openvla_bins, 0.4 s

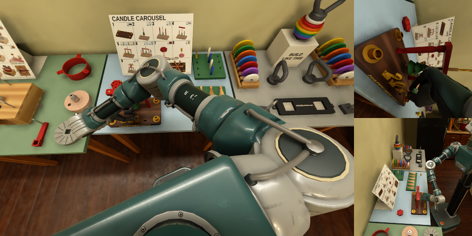R -205 -9 666, 68 29 67, 0 -92 39, 0, tips 15 36 124, 16 55 126, 7 44 72, -10 41 64, -21 40 58. Base. Camera 1499, 0 -42 -91

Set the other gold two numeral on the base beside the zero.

128 129 129 128 131 126 0 128 128 128 128 128 128 128 128 128 128 128 128 128 128 128 128 128 128
